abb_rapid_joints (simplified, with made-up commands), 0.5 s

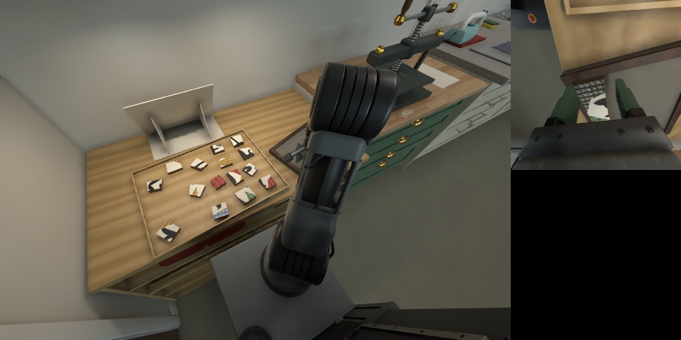R joints 44 20 123 0 37 -145, 330 -260 61, 0 0 -100, 98 19 0, 59. Torso joints 448. Base. Head -27 54. Camera 5 133 666, 52 -27 -81, -46 -89 0
MoveAbsJ [43.9,19.9,122.6,-0.1,37.4,-144.6], v10, fine, tool0;
g_MoveTo 59.3;
Set_torso [447.6];
Set_base [0.0,0.0,0.0];
Set_head [-27.3,54.0];

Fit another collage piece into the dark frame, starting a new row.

MoveAbsJ [25.0,18.1,124.8,0.1,37.1,-123.6], v300, fine, tool0;
